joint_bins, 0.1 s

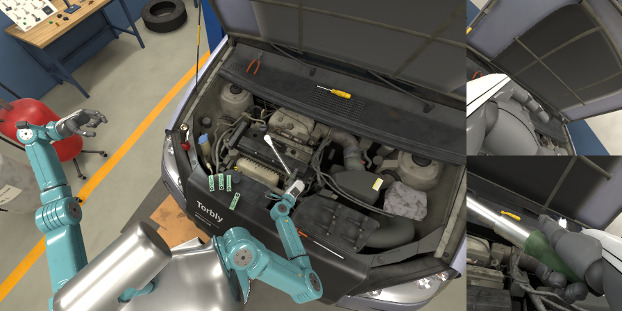R joints -46 29 31 121 -31 -54 109, 252 -619 964, 48 -41 -77, 11 -85 52, 0, tips 67 97 75, 21 37 73, 5 33 62. L joints 97 1 -2 23 97 -99 27, 532 39 1460, -73 -68 -1, -68 73 0, 25, tips 15 -19 124, 15 -74 125, 6 -43 74. Torso joints 397. Base. Camera -33 -241 2006, 46 -13 -88, -38 -92 -7

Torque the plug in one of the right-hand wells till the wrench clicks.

130 125 126 128 124 128 130 0 128 128 128 128 128 128 128 128 128 128 128 128 127 128 128 127 67 128 128 128 128 128 128 128 128 128 128 128 128 128
